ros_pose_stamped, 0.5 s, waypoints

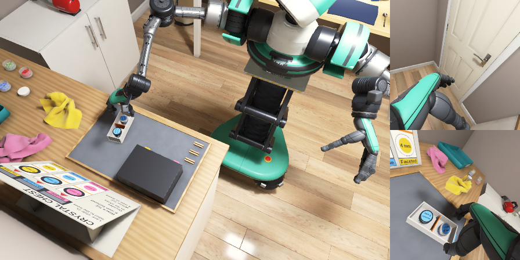R 519 -502 74, -1 0 -100, 20 -98 0, 66, tips 15 6 124, 24 87 125, 6 87 125, -10 40 66, -22 39 59. L 499 280 294, 66 -37 -65, -36 -92 17, 96, tips 15 12 123, 21 -106 124, 4 -106 125, -13 -107 122, -28 -104 102. Base. Camera 963 56 976, -47 -24 -85, -45 89 0
right_pose: {position: {x: 0.5195, y: -0.5017, z: 0.0738}, orientation: {x: 0.995, y: 0.101, z: -0.005, w: 0.002}}
right_gripper: {position: 0.0655}
right_thumb: {thumb_x: 0.0151, thumb_y: 0.0063, thumb_z: 0.1244}
right_index: {index_x: 0.0235, index_y: 0.0870, index_z: 0.1253}
right_middle: {middle_x: 0.0062, middle_y: 0.0867, middle_z: 0.1251}
right_ring: {ring_x: -0.0098, ring_y: 0.0403, ring_z: 0.0658}
right_little: {little_x: -0.0216, little_y: 0.0393, little_z: 0.0595}
left_pose: {position: {x: 0.4991, y: 0.2802, z: 0.2941}, orientation: {x: 0.898, y: -0.133, z: 0.390, w: 0.151}}
left_gripper: {position: 0.0960}
left_thumb: {thumb_x: 0.0151, thumb_y: 0.0120, thumb_z: 0.1231}
left_index: {index_x: 0.0211, index_y: -0.1057, index_z: 0.1242}
left_middle: {middle_x: 0.0040, middle_y: -0.1062, middle_z: 0.1253}
left_ring: {ring_x: -0.0126, ring_y: -0.1069, ring_z: 0.1215}
left_little: {little_x: -0.0281, little_y: -0.1044, little_z: 0.1022}
base: {forward: 0.0000, left: 0.0000, turn_left: 0.000}

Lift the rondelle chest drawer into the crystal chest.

right_pose: {position: {x: 0.5165, y: -0.5026, z: 0.0411}, orientation: {x: 0.995, y: 0.101, z: 0.001, w: 0.007}}
right_gripper: {position: 0.0662}
right_thumb: {thumb_x: 0.0151, thumb_y: 0.0057, thumb_z: 0.1244}
right_index: {index_x: 0.0235, index_y: 0.0869, index_z: 0.1253}
right_middle: {middle_x: 0.0062, middle_y: 0.0869, middle_z: 0.1251}
right_ring: {ring_x: -0.0098, ring_y: 0.0404, ring_z: 0.0655}
right_little: {little_x: -0.0215, little_y: 0.0394, little_z: 0.0595}
left_pose: {position: {x: 0.4992, y: 0.2801, z: 0.2939}, orientation: {x: 0.898, y: -0.133, z: 0.390, w: 0.151}}
base: {forward: 0.0000, left: 0.0001, turn_left: 0.000}
